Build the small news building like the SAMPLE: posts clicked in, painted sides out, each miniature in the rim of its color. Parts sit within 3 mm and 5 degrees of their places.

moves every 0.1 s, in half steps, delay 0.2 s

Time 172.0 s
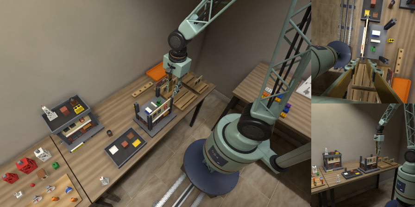C554 R529678406498600498430501572030e590502363

R582524590506500496500
R582526590
R584528592
R584528594
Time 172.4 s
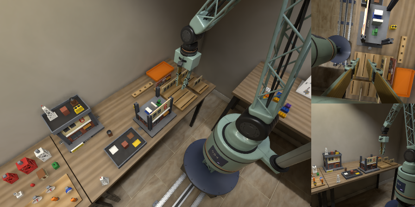C554 R546682425498600498430500572030e592503374

R586526594
R586526594
R584526594
R582530590
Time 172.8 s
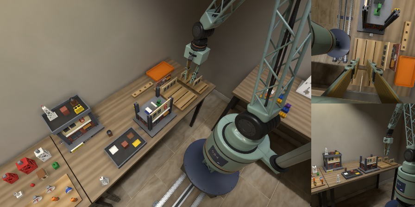C554 R563688443497600498430500572030e596506387

R578534588
R568538575
R557542563
R539546543
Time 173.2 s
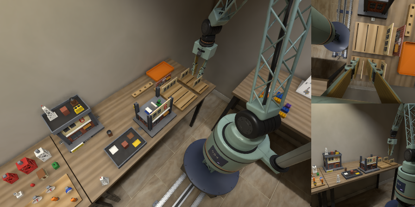C554 R579694461498600498430500572030e601512403

R523548526
R512538512
R504526506
R502514500
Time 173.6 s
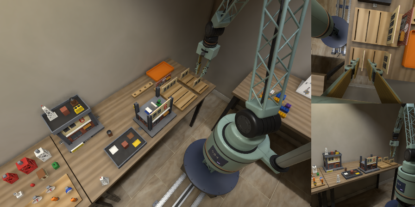C554 R586703469499600498430500572030e601517413

R500506500
hold
hold
hold
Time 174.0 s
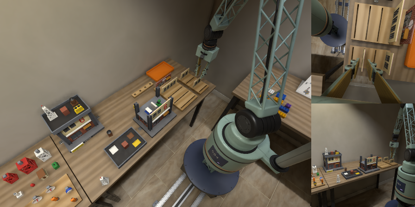C554 R586705470500600500430500572030e601517414

R500514500
R498530502
R498548502
R500552500
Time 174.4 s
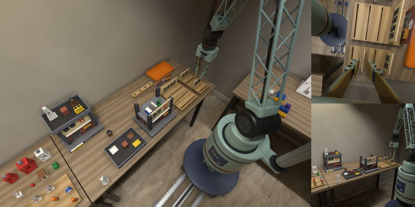C554 R586707470500600500430500572030e600519417

R500542500
R500526500
R500510500
R500504500
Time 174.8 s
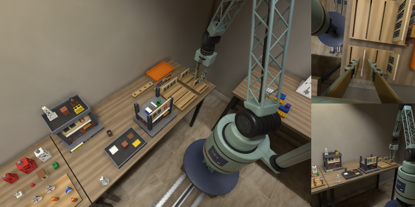C554 R586716470500600499430500572030e598524425

hold
R500500500500500500470
hold
hold
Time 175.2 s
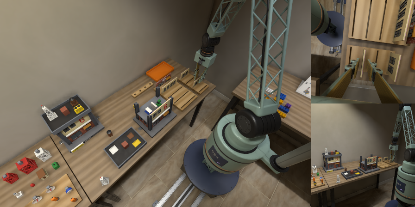C554 R586717470500600500430500572030e598524425

hold
hold
hold
hold
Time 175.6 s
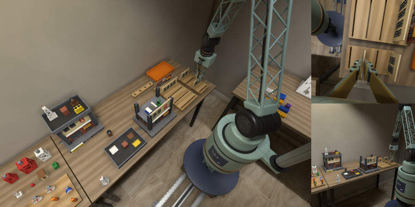C554 R586717470500600500430500572005e598524425

hold
R500488500
R500474500
R500456500
R496444498500498500500
R480428484500490500500
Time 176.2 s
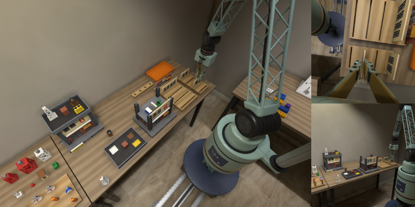C554 R586712470500600500430500572005e599521421

R463420467500482500500
R445426453498472500500
R437438449498466500500
R439454451498464500500
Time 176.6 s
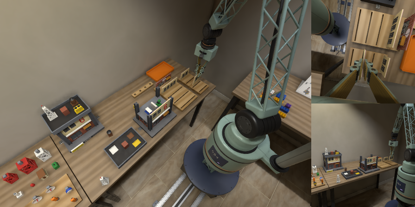C554 R579697464500600501422500563004e598512404

R443462451496466502500
R439466449496460504500
R431460443496452502500
R421452434498442502500
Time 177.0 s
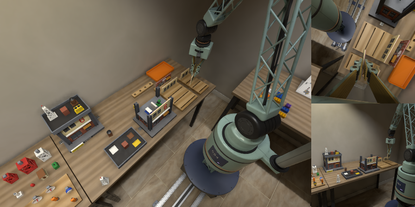C554 R567688454501600501409500541004e595508390

R413448428496436502500
R410448424494432504500
R410448424494434504500
R415450428494438504500
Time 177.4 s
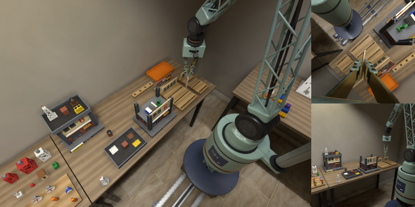C554 R550677440502600502400502498004e593503375

R423454434494442504500
R433462445494450504500
R441468451494456504500
R441470451496462504500
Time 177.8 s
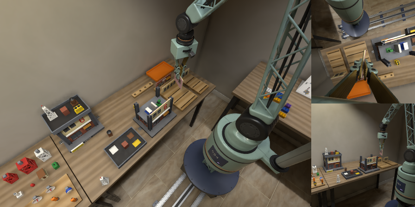C554 R534667426501600502409502458004e593501365

R437468449496468502500
R435474447498472502500
R437488449496476502500
R451508459496482502500
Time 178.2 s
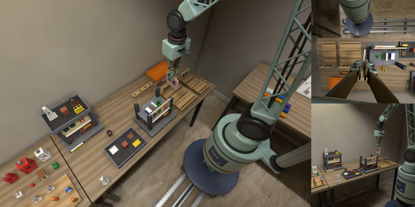C554 R522661416501600502422502437004e592501359

R467526473496488502500
R482530486496494504500
R494524494
R500512500
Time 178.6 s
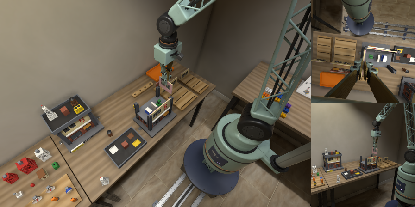C554 R514664409501600500428501430004e587502360

hold
hold
hold
hold
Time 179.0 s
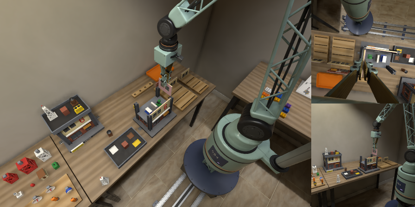C554 R514666409500600500428500430004e587502361

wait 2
R498502500
R498506500
R498508500
R500510500
R500510500
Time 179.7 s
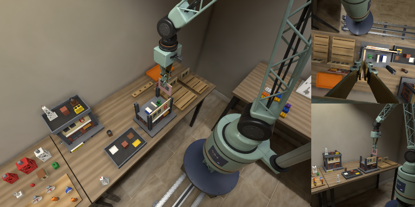C554 R514667409500600500428500430004e586502361

R500512500
R500512498
R500512498
R500510500
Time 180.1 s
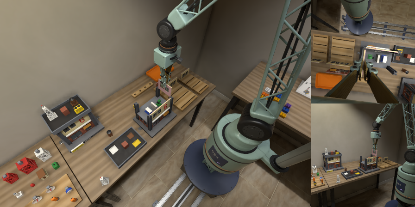C554 R514669409500600500428500430004e584503362

hold
hold
hold
R500510500
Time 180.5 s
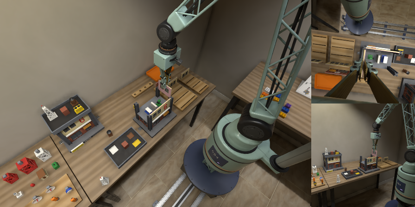C554 R514670409500600500428500430004e584503363

R500522500
R500544500
R500556500
R500558500
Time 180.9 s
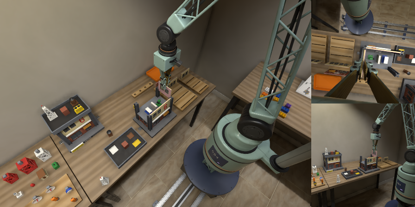C554 R514675409500600500428500430004e580504365

R500552500
R500540500
R500532500
R502522498
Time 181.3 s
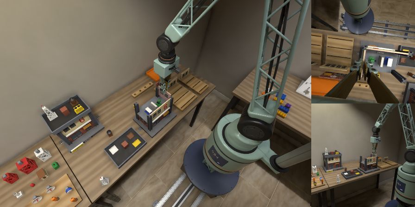C554 R513686410500600500428500430004e573507370

R500516500
R500508500
hold
hold
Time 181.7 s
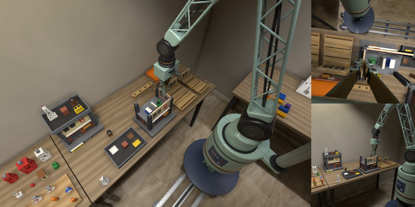C554 R514690409500600500428500430004e570508372

R500500500500500500518
hold
hold
hold
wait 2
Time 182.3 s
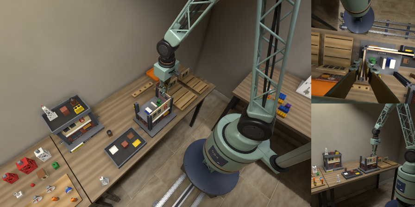C554 R514690409500600500428500430023e570508372

hold
hold
R500488500
R500472500500500500506
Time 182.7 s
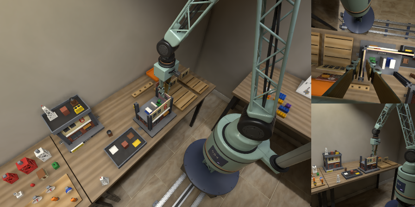C554 R514690409500600500428500430024e570508372

R500450500
R500440504500504500500
R506446516500514500500
R511464536500528498500
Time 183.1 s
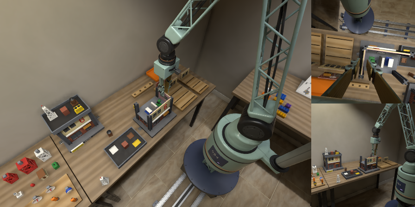C554 R514683409500600500428500430030e577506367

R517490558500548498500
R521510568500562498500
R521522570500560500500
R519524566502552500500
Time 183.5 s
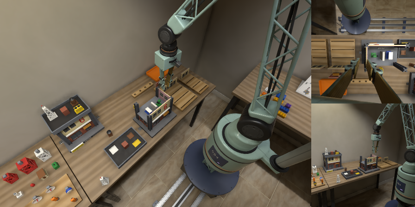C554 R516677418500600500413500451030e579505371

R517526558502548498500
R515526554502550498500
R515524552504550498500
R515524550504550500500
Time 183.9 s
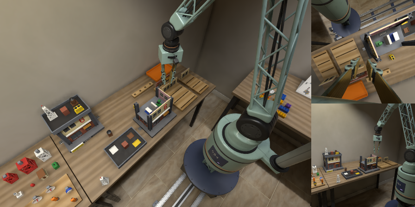C554 R520681431500600498401500487030e576509380

R515526552504548500500
R519532560502548498500
R519538566502556498500
R521546570502564498500
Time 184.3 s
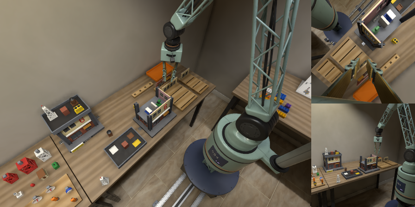C554 R523687442500600499403500523030e574512389

R519548562504562500500
R515548550504552500500
R509548534504536500500
R506546522504520498500
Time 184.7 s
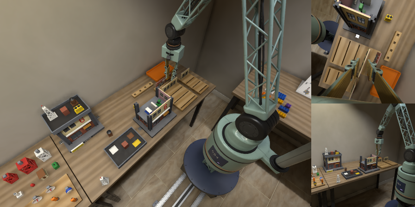C554 R527696455500600499421501561030e571518402

R504534508504508500500
R500520502
R500510500502500500500
hold
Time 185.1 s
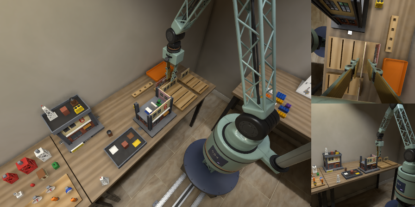C554 R528704459500600499430500572030e568522407

hold
hold
hold
R500514500
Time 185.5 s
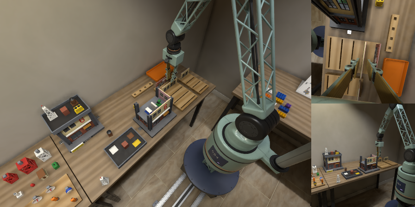C554 R528705459500600500430500572030e567522407

R500530500
R500548500
R500552500
R500544500
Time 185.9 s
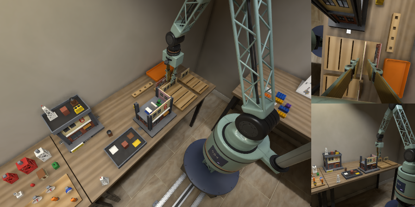C554 R528711459500600500430500572030e565525411

R500526500
R500510498
hold
hold
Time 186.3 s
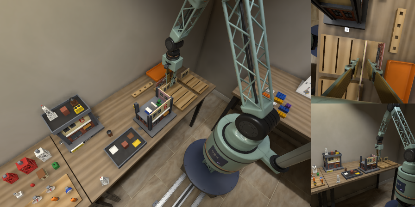C554 R528717459500600500430500572030e562529415

R500500502500500500470
R500500502
hold
hold
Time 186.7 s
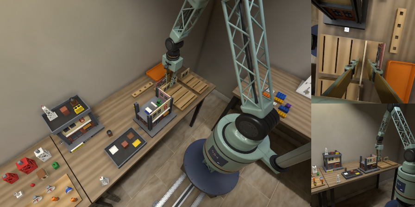C554 R528717459500600500430500572029e562529415

hold
hold
hold
hold
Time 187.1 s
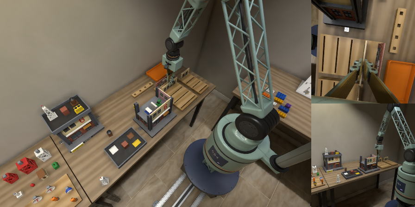C554 R528717459500600500430500572005e562529415

R500488500
R500474500
R500454498
R500440498500496500500
R496414494500478500500
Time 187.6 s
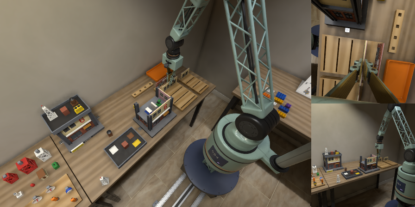C554 R528712459500600500430500572005e564526412

R492396490500456500500
R488400484500434498500
R484416480498418498500
R480432476498410498500
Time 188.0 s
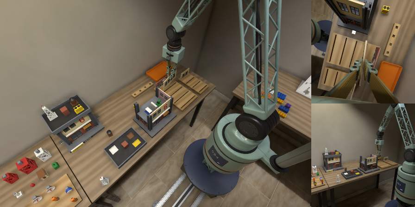C554 R527693457499600501413499549005e573516398

R477440472498408500500
R473446465498408500500
R471448461498408498500
R467452455498410500500
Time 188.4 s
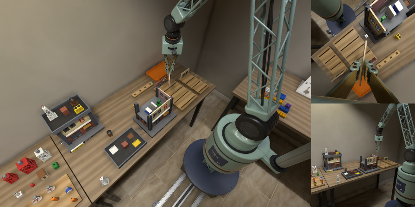C554 R522680451500600501401500486004e577511388

R465456451498410500500
R461462447498408500500
R457466445498408500500
R453470439496410500500
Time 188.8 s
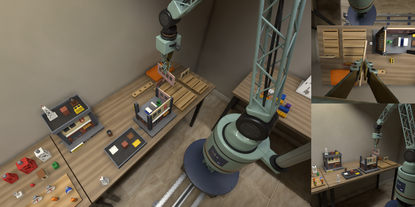C554 R515670441500600501431501428004e578508378

R451472435496412500500
R453476435496414502500
R455480441496420502500
R461484449496432502500
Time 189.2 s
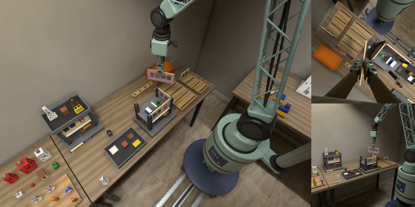C554 R505664428501600501488502401004e578506371

R465486451498440502500
R461486447498442502500
R453484439498438502500
R449492435498440500500
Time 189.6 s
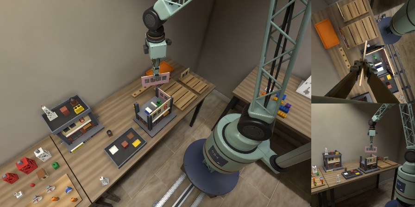C554 R497661418500600501534501406004e577505366

R453500437498448500500
R463518451496462502500
R477530466496476502500
R488534484496488502500
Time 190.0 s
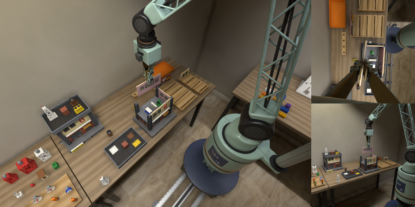C554 R488660405501600502566501425004e572506362

R496526494
hold
R502504500
hold
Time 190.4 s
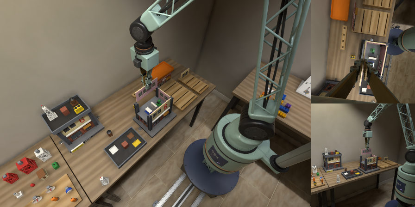C554 R486666403500600500570500429004e569507363

hold
hold
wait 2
R500502500
R500506500
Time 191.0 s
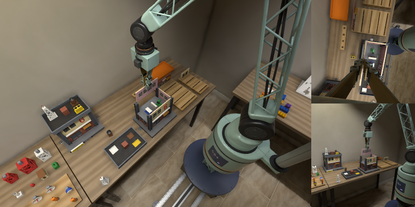C554 R486666403500600500570500429004e569507363

R500508500
R500510500
R500510500
R500512500
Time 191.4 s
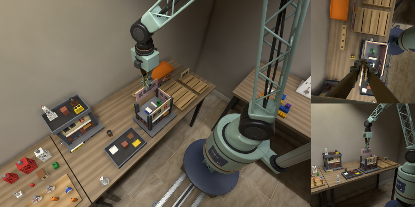C554 R486667403500600500570500429004e568507363

R502510500
R500510500
R500508500
hold
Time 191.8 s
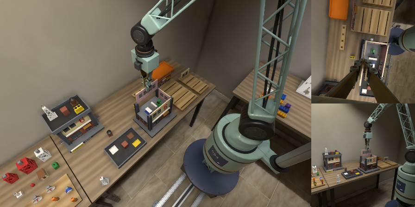C554 R486670403500600500570500429004e567508364

hold
hold
R500510500
R500524500
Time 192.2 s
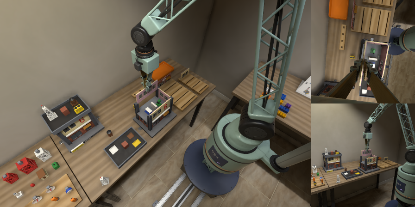C554 R486670403500600500570500429004e567508364

R500544500
R500556500
R500558500
R500552500
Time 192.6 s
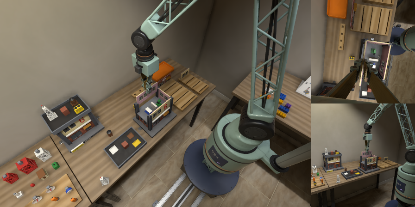C554 R486678403500600500570500429004e562510367

R500540500
R500532500
R500522500
R502516500
